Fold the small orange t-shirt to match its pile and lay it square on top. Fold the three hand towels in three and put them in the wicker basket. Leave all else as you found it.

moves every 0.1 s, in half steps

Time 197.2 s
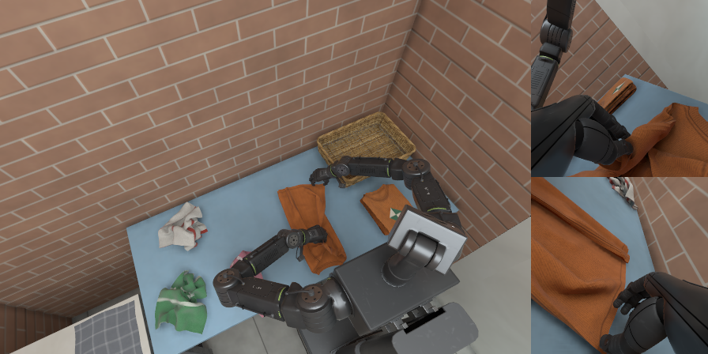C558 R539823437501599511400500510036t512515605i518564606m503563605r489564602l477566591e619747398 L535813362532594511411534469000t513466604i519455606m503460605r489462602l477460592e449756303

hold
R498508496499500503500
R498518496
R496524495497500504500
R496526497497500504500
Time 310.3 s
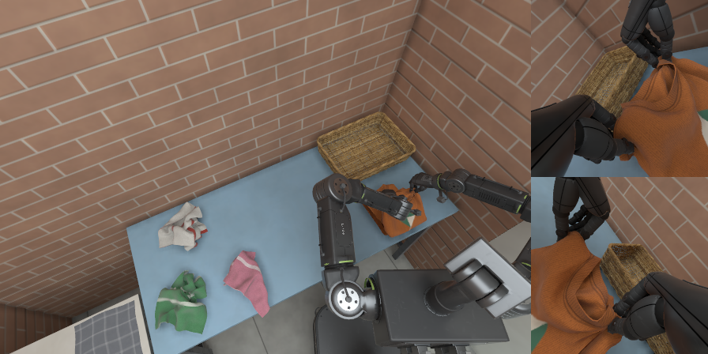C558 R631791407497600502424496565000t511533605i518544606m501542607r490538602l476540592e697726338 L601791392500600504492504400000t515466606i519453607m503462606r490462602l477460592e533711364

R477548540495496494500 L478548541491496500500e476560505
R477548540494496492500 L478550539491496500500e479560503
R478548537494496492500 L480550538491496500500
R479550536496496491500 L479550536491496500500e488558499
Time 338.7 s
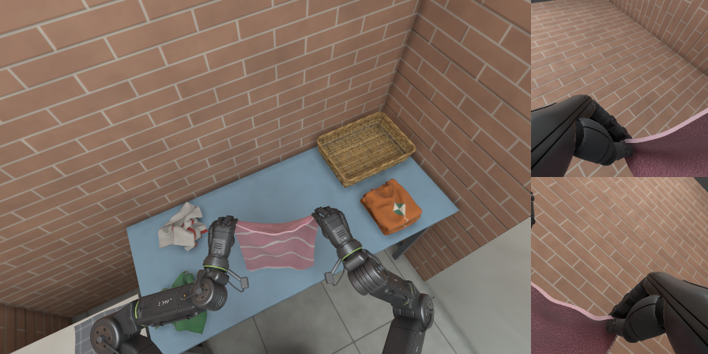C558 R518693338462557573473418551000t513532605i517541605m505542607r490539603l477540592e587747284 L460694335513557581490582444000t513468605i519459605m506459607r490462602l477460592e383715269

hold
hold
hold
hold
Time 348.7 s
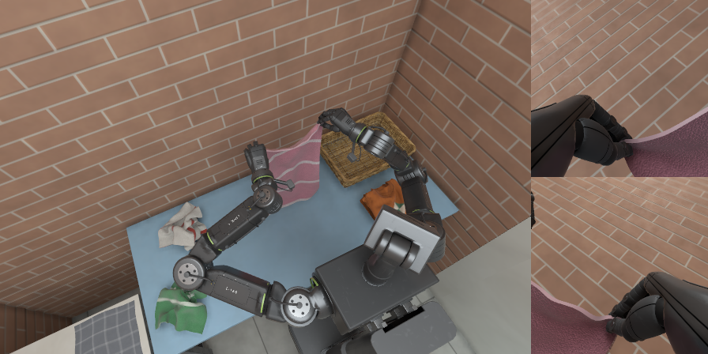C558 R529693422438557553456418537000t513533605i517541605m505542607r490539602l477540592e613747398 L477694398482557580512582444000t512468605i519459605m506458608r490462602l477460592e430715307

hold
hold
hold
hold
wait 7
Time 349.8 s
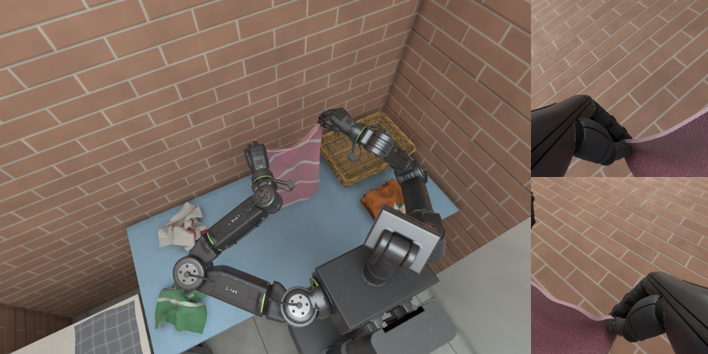C558 R529693422438557553456418537000t513533605i517541605m505542607r490539603l477540592e613747398 L477694398482557580512582444000t512468605i519459605m506458608r490462602l477460592e430715307

R496502511 L494502511
R489502529 L486502526
R481504553 L475504549
R473508570 L465506567
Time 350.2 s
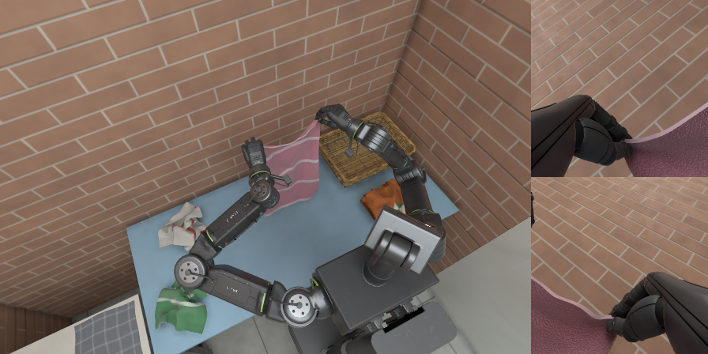C558 R527694428438558553456418537000t513533605i517541605m505542607r490538602l477540592e612747398 L474694403482557580512582444000t512468605i519459605m506458608r490462602l477460592e431716309

R469510581 L461510576
R468512583 L460512579e513508533
R468512582501500502500 L460514579502500499500e513508532
R469514581 L461512578e518502538
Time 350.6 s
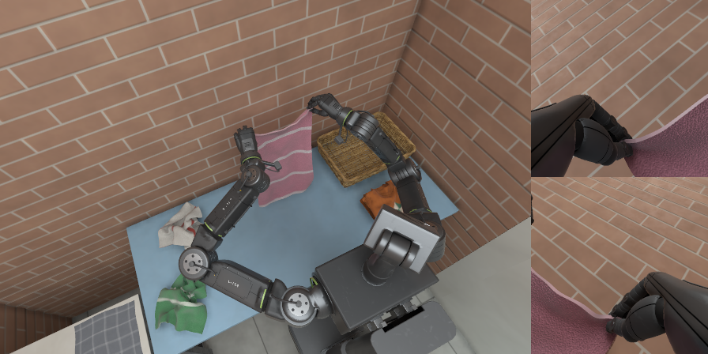C558 R521696442438558553456418537000t513533605i517541605m505542607r490538602l477540592e608747399 L467696418482558580512582444000t512468605i519459605m506458608r490462602l477460592e433718314

R467516580 L461514578
R467518580 L461516578500500500500
R465520581500502500500 L462520580
R466522578 L465522576
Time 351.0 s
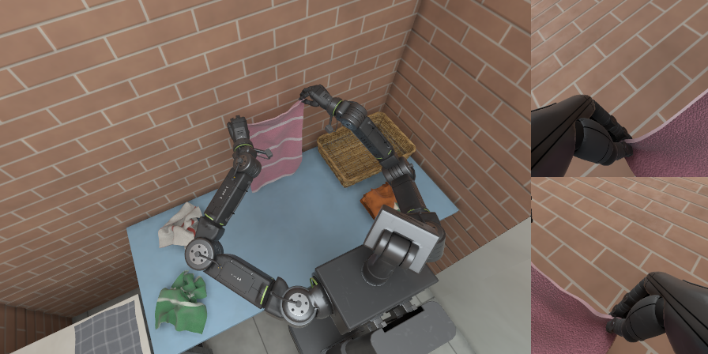C558 R515699457438558552456418538000t513533605i517541605m505542607r490538602l477540592e602745400 L461699432482558579512581443000t512468605i519459605m506458608r490462602l477460592e436719320

R468524573 L467524571500500500500
R471524565499500498500 L471524565
R475520551 L475520551e522496534
R482516537 L482516537500500500500e518496525
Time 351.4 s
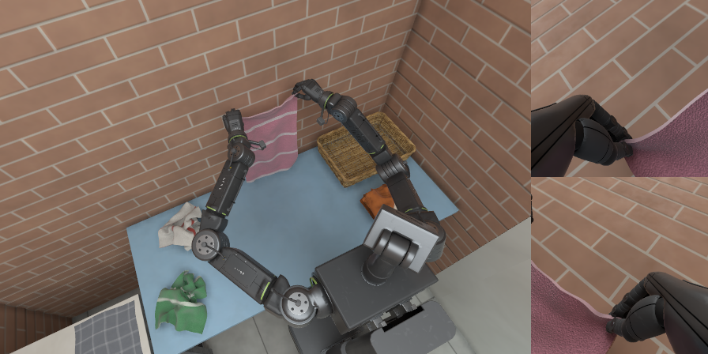C558 R510703468438559552455419538000t513533605i517541605m505542607r490538602l477540592e597742401 L455703443483559579512581443000t512468605i519459605m506458608r490462602l477460592e440721327

R491508519 L491508519
hold
hold
R501500497
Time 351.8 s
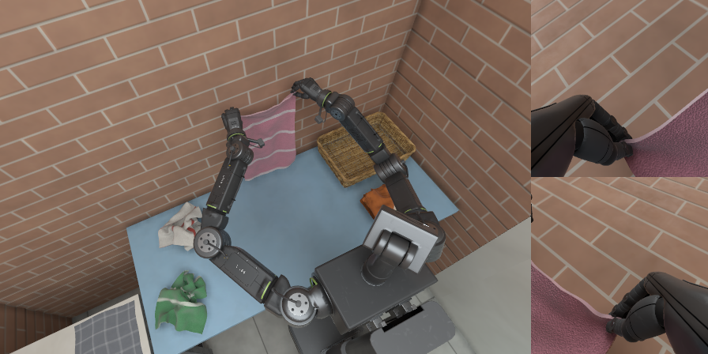C558 R509704470438559552455419538000t513533605i517541605m505542607r490538602l477540592e595741401 L455703445483559579512581443000t512468605i519459605m506458608r490462602l477460592e441721328

hold
hold
hold
hold
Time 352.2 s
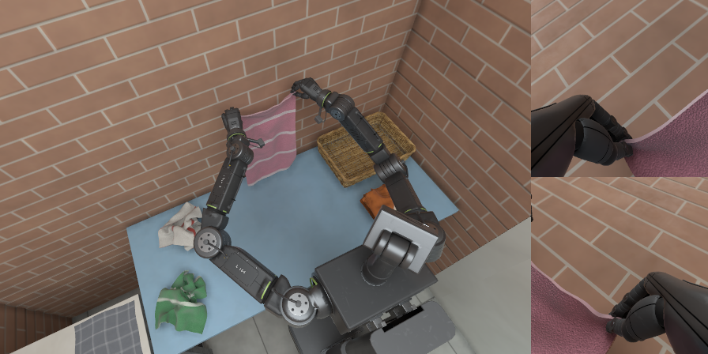C558 R509704470438559552455419538000t513533605i517541605m505542607r490538602l477540592e595741401 L455703445483559579512581443000t512468605i519459605m506458608r490462602l477460592e441721328

hold
hold
hold
hold
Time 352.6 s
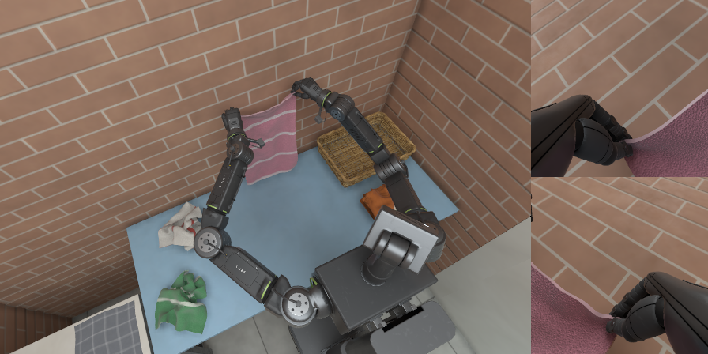C558 R509704470438559552455419538000t513533605i517541605m505542607r490538602l477540592e595741401 L455703445483559579512581443000t512468605i519459605m506458608r490462602l477460592e441721328

hold
hold
hold
R504516489499500498500 L502516490499498498500
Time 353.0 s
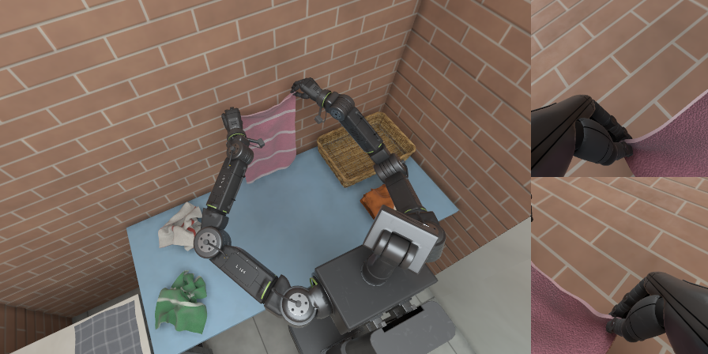C558 R509704470438559552455419538000t513533605i517541605m505542607r490538602l477540592e595741401 L455703445483559579512581443000t512468605i519459605m506458608r490462602l477460592e441721328

R507532481 L507532481497498499500
R513552467497500495500 L512552468495498498500e484516481
R518562454495500494500 L517564457490500498500
R525566440493500490500 L524566442488500497500
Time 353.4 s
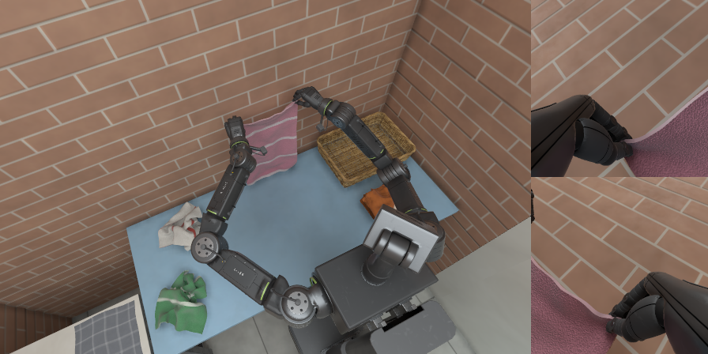C558 R511712464440562551453421540000t513533605i517541605m505542607r490538602l477540592e598747400 L456712440483562577514579440000t512468605i519459605m506458608r490462602l477460592e439723325

R529564431490500487500 L530564433483500497500
R533558425486500484500 L534560427480500496500
R534556422484500481500 L538556425478500495500
R534558422484500481500 L538558425475500494500
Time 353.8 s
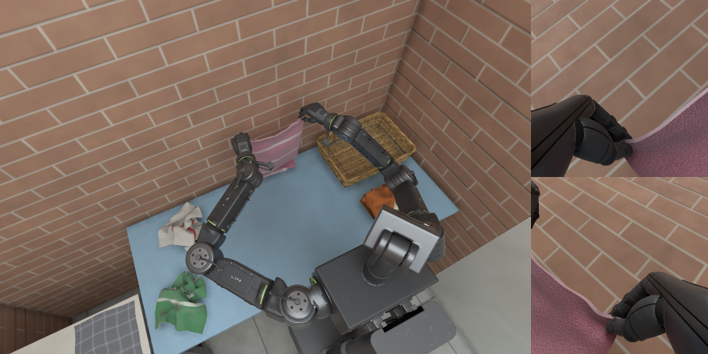C558 R516722452446570547447429546000t513532605i517541605m505542607r490538602l477540592e606754396 L462722427484570570516572432000t512468605i519459605m506458608r490462602l477460592e435727318

R533560425484498481500 L536558426475500494500
R532562427484498481500 L535560428475502494500e485494467
R531562430482498480500 L533562429475504494500e488496470
R531564430481498478500 L532564432473504495500e489498472
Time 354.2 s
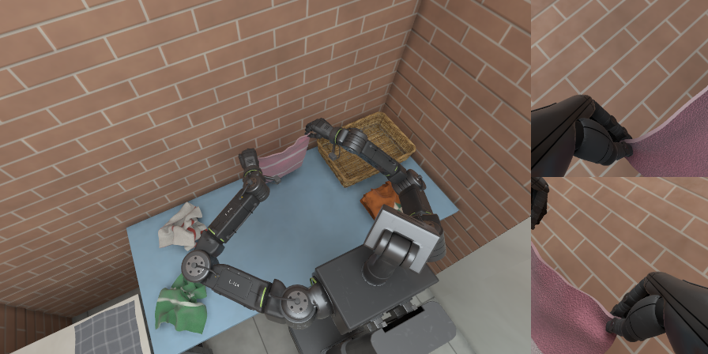C558 R522733440454579540440439551000t513533605i517541605m505542607r490538602l477540592e614758393 L468733415487579560517561423000t512468605i519459605m506458608r490462602l477460592e432727312

R531566430481498478500 L532566432472504493500e490500474
R531568430481498478500 L532566432471504494500
R529566431481496478500e538494491 L532566432471504494500
R529566431482496475500e547472498 L532564432469504495500
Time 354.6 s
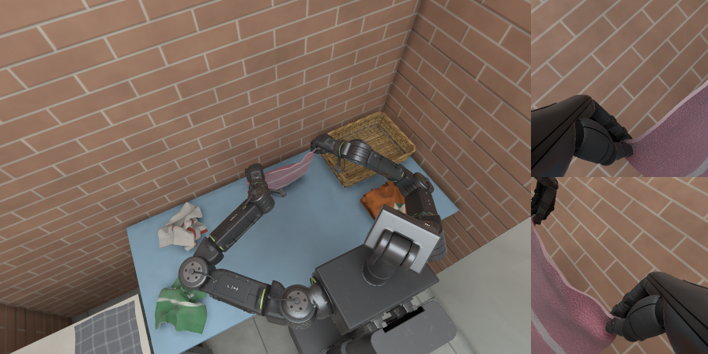C558 R527744428464588530432453556000t513533605i517541605m505542607r490538602l477540592e620759390 L473744404491588546517547414000t512468605i519459605m506458608r490462602l477460592e430728307

R529566431480496476500e552454502 L532564432469504495500
R532566432479498474500e551448505 L533566434469504495500
R530566433479498474500e543446506 L533566434469502495500
R530566433478496473500e537448507 L531566435468502493500
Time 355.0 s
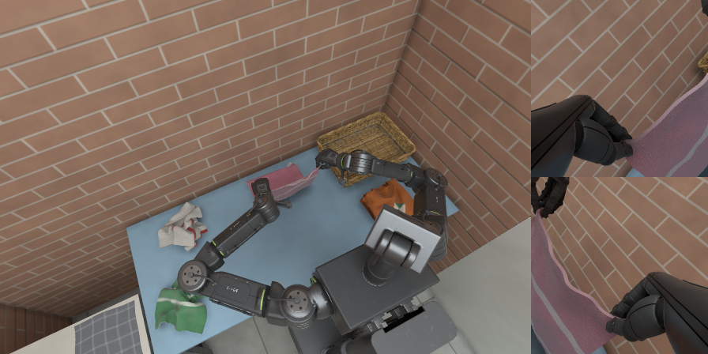C558 R532755416476595520426469560000t513533605i517542605m505543607r490538602l477540592e629752390 L479755392495595530517531406000t512468605i519459605m506458608r490462602l477460592e429729305

R530568433478496473500e529452506 L531566435466504494500e498500496
R530568433478496473500e523454507 L531568435466504494500e499486498
R529568435479496474500e516458506 L532568436467504496500e497474504
R529568435479496474500e512462507 L532568436467504496500e501468506
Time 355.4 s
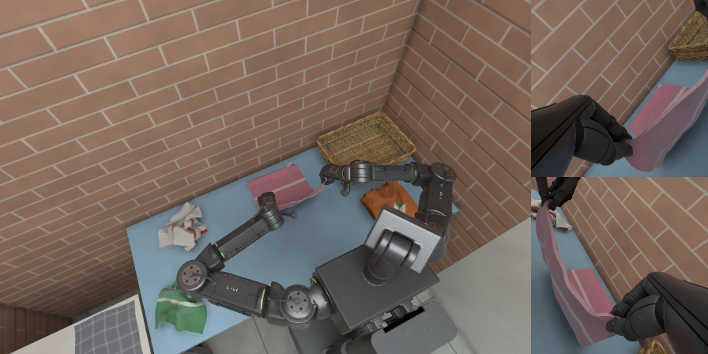C558 R538767405491599508421488560000t513533605i517542605m505543607r490538602l477540592e634744391 L484767380498599512515512402000t512468605i519458605m506458608r490462602l477460592e429728304

R529568435479496474500e504464509 L532568436467504496500e502466510
R529570435479498474500e498468510 L530568437469504495500e502472514
R528570436479498474500e494472511 L530568437469502495500e504478518
R527566439482496475500e488474512 L527566441469502495500e507484519
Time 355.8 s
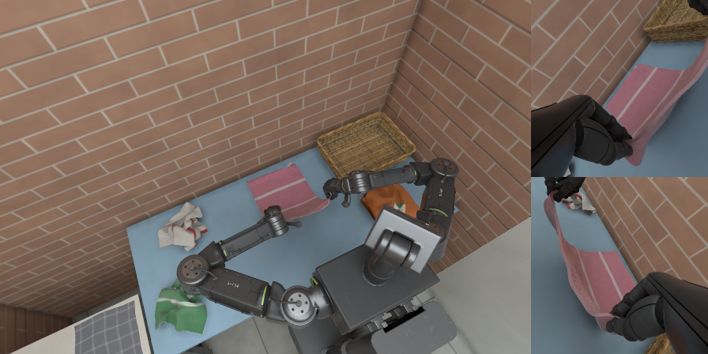C558 R543779394505600496420507560000t513533605i517542605m505543607r490538602l477540592e635739392 L489779369501600493514493401000t512468605i519458605m506458608r490462602l477460592e430724306

R523560445483496477500e484474514 L525560446471502496500e507494519
R518548454487496482500e484474514 L522550457477502498500e506502517
R515536466489498485500e485478511 L517538466484502499500e505498515
R509522478e488484508 L510524480490502498500
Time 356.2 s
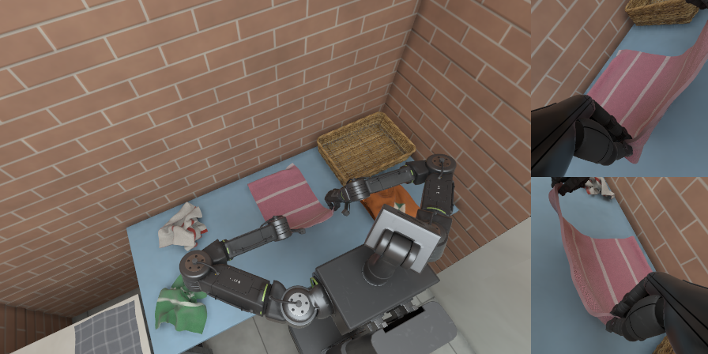C558 R546787386516598489420520557000t513533605i517542605m505543607r490538602l477540592e633736394 L493787362502598481512481403000t512468605i519458605m506458608r490462602l477460592e431723309

hold
hold
hold
hold
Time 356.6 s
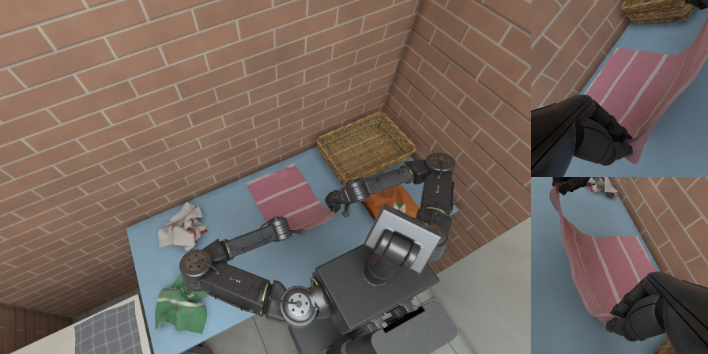C558 R547787385517598488420521557000t513533605i517542605m505543607r490538602l477540592e632735395 L493787361503598479512479403000t512468605i519458605m506458608r490462602l477460592e431723309

hold
hold
R500502500
hold
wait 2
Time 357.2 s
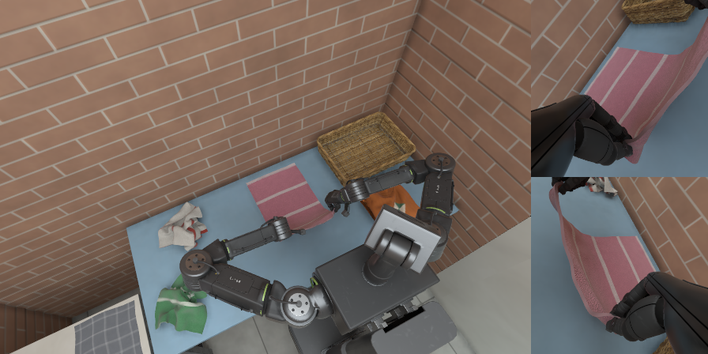C558 R546787386517598488420521557000t513533605i517542605m505543607r490538602l477540592e632735395 L493787361503598479512479403000t512468605i519458605m506458608r490462602l477460592e431723309

R496510506499502498500e492490506 L495512504498500501500
R492522517498504496500e483486510 L489522514496498500500
R487538533497508493500e471492514 L480538529491496500500
R481548544494510492500 L475548541490496498500
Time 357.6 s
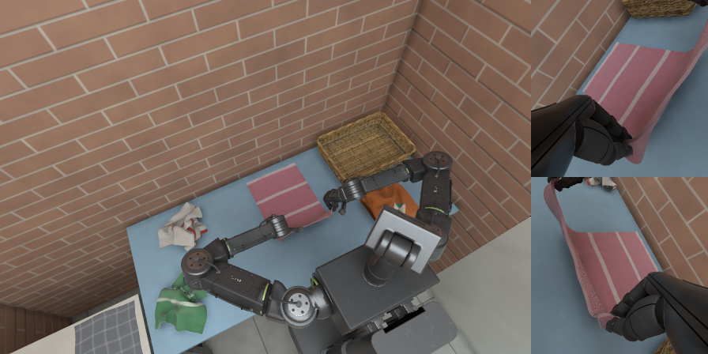C558 R545791389519597486423524559000t514533605i517542605m505543607r490538602l477540592e630734396 L491791364503597476513476404000t512468605i519458605m506458608r490462602l477460592e431724310

R478552552493512490500 L470552549488496499500
R476550558493512490500 L468550555488494499500
R476546562494512492500 L467548557488494499500
R473542566494512492500 L467544562490494498500
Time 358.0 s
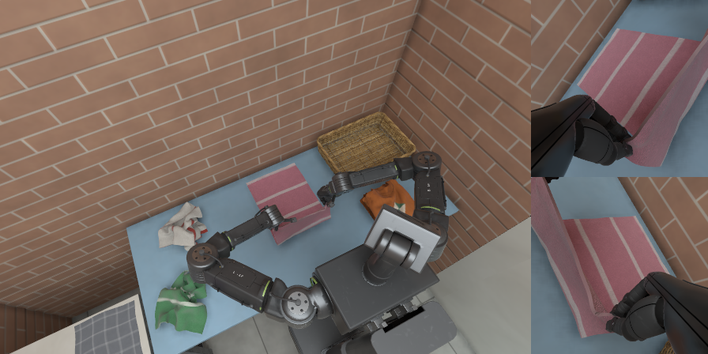C558 R541799399523595479428531562000t514533605i517542605m505543607r490538602l477540592e623736398 L486800374505595469516468406000t512468605i519458605m506458608r490462602l477460592e433727315

R472542566494512492500 L466542564490494498500e521508541
R472542566494512492500 L466540564490494498500
R472544566494512492500 L468542564490494498500
R472546564494514492500 L470544563488494499500
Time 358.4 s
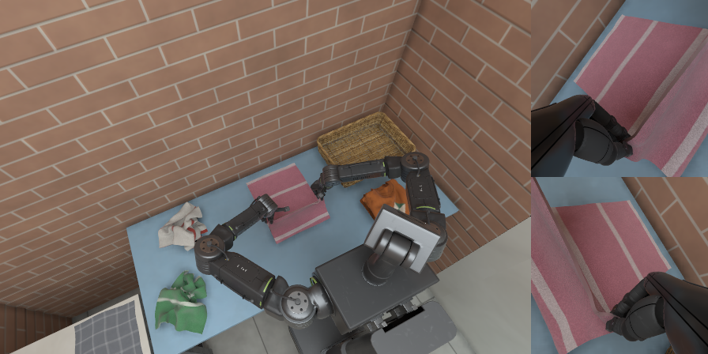C558 R536807411527593473435538566000t514534605i517542605m505543608r490538602l477540592e615739400 L480807385508592463518462409000t512468605i519458605m506458608r490462602l477460592e437730322

R472548562491514491500 L472548562488494499500
R473550561491514491500e433516503 L471550560488492499500
R474552558491514491500e429518500 L472554557488492499500
R476554558492514493500e426520497 L473554555488492499500
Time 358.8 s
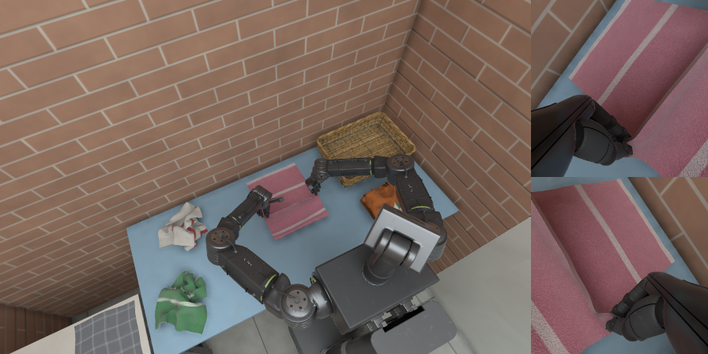C558 R531815421529589465443546568000t514534605i517542605m505543608r490538602l477540592e603743400 L475815395511589456522454414000t512468605i519458605m506458608r490462602l477460592e444735331

R479556550491514491500 L476556549488494497500
R481552544492514493500 L478552543489494496500
R487544533495512494500 L484544532492494497500
R491534524496508495500 L488534521493494499500
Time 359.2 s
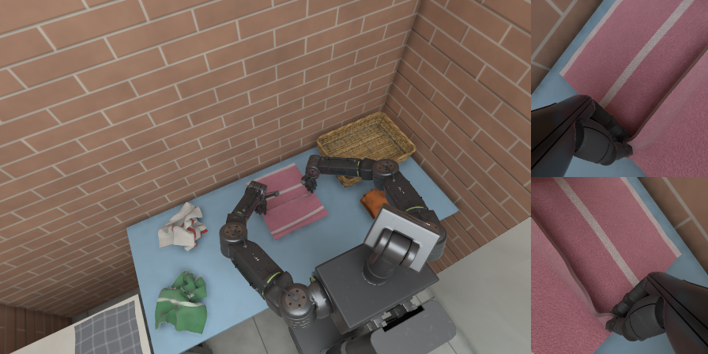C558 R528823428530586458450552570000t514534605i517542605m505543608r490538602l477540592e591747399 L472823403515585450523448418000t512468605i519458605m506458608r490462602l477460592e453742338

R494522511498504496500 L493522510
R498510505499502498500 L497510504
hold
hold
R501502497
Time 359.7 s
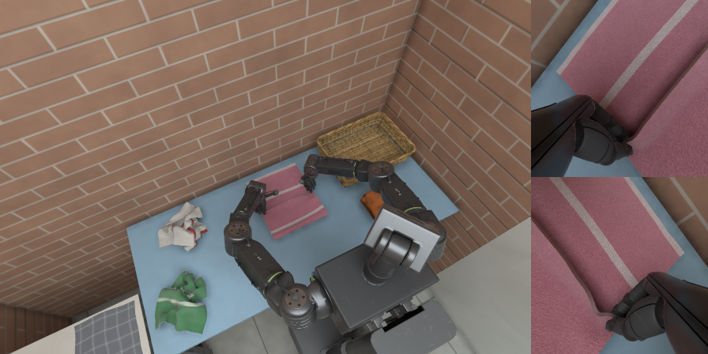C558 R527825430530585456452553570000t514534605i517542605m505543608r490538602l477540592e587749398 L472825404515585449525447419000t512468605i519458605m506458608r490462602l477460592e456744340

hold
R503504496t502525488i499487494m499489494r500501500l499502500 L499502498t503474488i498513494m499510494r500498500l499499500
R504504494t500512494i500497498m498498496r499507500l498507501 L499504498t502487494i499503498m498502496r499493501l498493501
R505508491t499496499i501508500m498508498r499513500l499513501 L500506500t501503499i500490501m498492498r499487501l499486500
R504508489t499490500i501511500m499512499r500514500l499515501 L500508500502502499500t501508499i501488500m498491498r499485500l500485500
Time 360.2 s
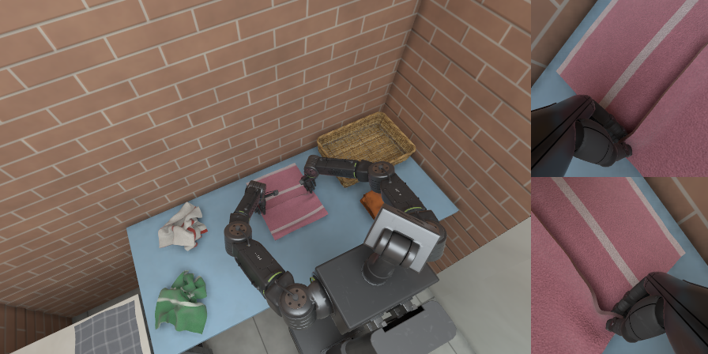C558 R528825429530585457452553570000t515533604i517545606m503546606r489544602l476546593e588749398 L471826404515585449525447419000t512468604i518455606m505455607r489456603l476454592e457744340

R505508491t498489500i500512499m500511498l501509499 Lt501510500i500488500m498488499r500489500
Rm500506499r501506500l501505499 Lt500508500i500493499m499492499
Rt499497500i500503500l501502499 L501502497t500503501m499496500r501498500l501498500
hold
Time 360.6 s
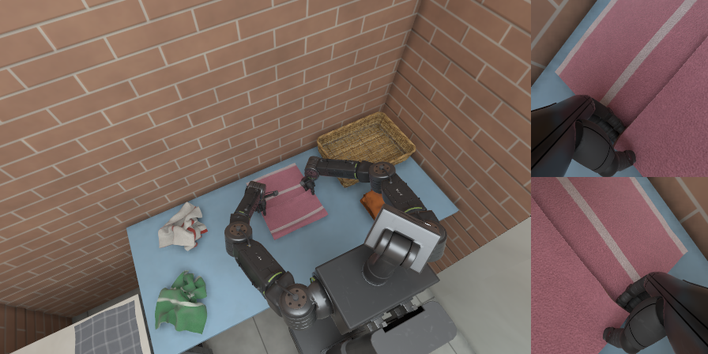C558 R528826428530585457452553570019t512523604i518555605m503554604r490555602l477556592e589749397 L471826404515585449524447418019t513477604i518445605m503446605r489445602l477443592e457745340

Rt500501500l500501500 Lt500499500
Rm501502501
Li500499501
Ri500501501 Lm500498501
Rm500502502
R499502498501500502500t500496500i500505500m500506501r500504500l500504500 L500502500t500504500i500495500m500494500r500496500l500497500
R493502510504500503500t500492500i500511500m500512501r500508500l500508500 L497502508505498502500t500508500i500489500m499488500r500492500l500492500
R489500523508500507500i500513500m500513500 L492500517511498504500i500487500m499487500
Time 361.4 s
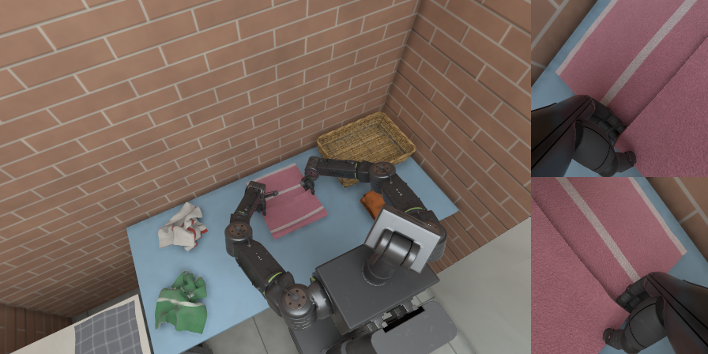C558 R528826429530585457452552570023t512521604i518556605m504557605r490559602l477560592e588749397 L471826404515585450524448418023t513479604i517443605m503443604r490442602l477440592e457745340

R482496537517500512500i500512500m500513501 L488496530519498507500i500488500m499488500
R477494546523502516500i500510500m499510501 L482492537526500508500m500491500
R477484546529504520500 L480484542534500511500i500493501m500494501e484480494
R482474542533506522500 L481474540539500513500
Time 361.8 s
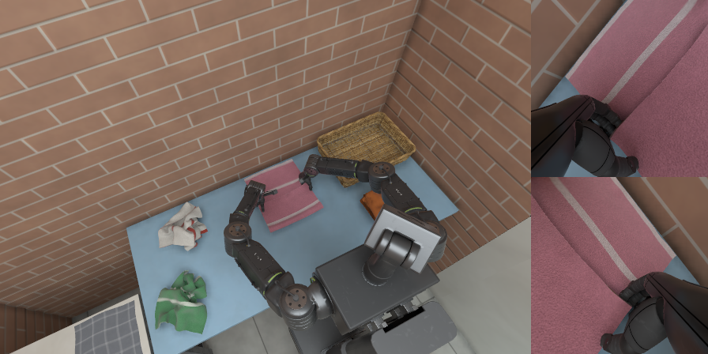C558 R524825436522592467449540576039t512516604i518567605m503568605r490563602l477564592e588749398 L468825411511592462527460412039t513484604i517433605m503432605r490437602l477435592e456744339

R485464534536506525500i500500501m500501500 L485464534541500512500i500500501m500503501
R485460529536504525500i500495501m500495500 L488458530541500512500i500505500m500506500
R486460526535502523500i500494500m500494499e531482510 L489460527538500511500i500506500
R486464526532500520500m500494500 L489466527536500510500i500505500
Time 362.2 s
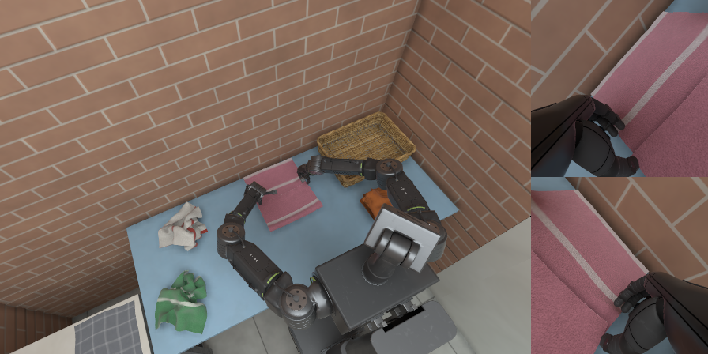C558 R521818443508599487447516583037t512516604i518565606m503566605r490563602l477564592e595747399 L466818417504599485529484406036t513484604i517435606m503436605r490437602l477435592e451739336

R488472521526500517500 L491474522528500509500
R492480515518500514500i500499500 L492480517523500507500
R495488509511500508500 L497488508
hold
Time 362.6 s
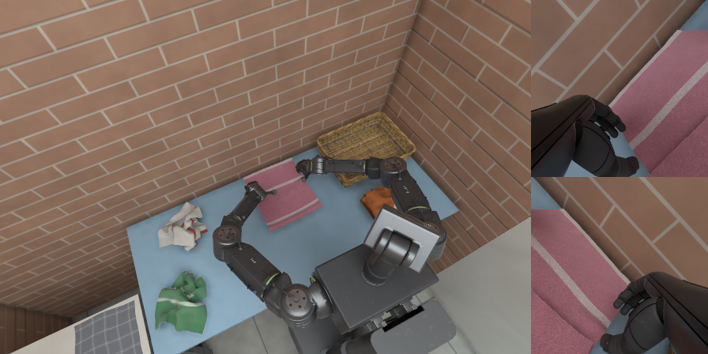C558 R519814446500600499446501584034t512516604i517563605m503563606r490563602l477564592e598746400 L464814422500600499529499404034t513484604i517437606m503437605r490437602l477435592e448739334

hold
hold
R501504493t500497500i500503500m500503500r500503500l500504500 L505504496t500503500i500497499m500498500r500497500l500497500
R502508486499500498500t500491500i500509500m500509500r500509500l500509500 L511508490t500509500i500491499m500492500r500491500l500491500e503496507
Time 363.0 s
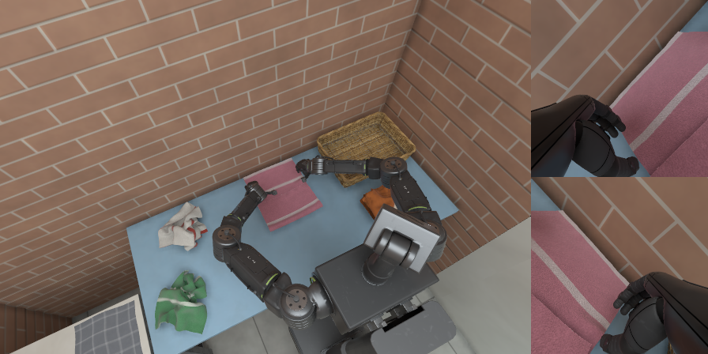C558 R519814446500600500446500584037t512515604i518564605m503564606r490565602l477566592e598746400 L464814421500600500529500404037t513485604i517436605m503436605r490436602l477434592e448739334

R502516477t500487500i500513500m500513500r500512500l500512499 L517516485497500499500t500513500i500487500m500488500r500487500l500488499
R502522472496500497500i500510500 L522520481496500497500i500490500
R500526471496500497500 L522526481495500498500
R501528473496500497500 L520528482
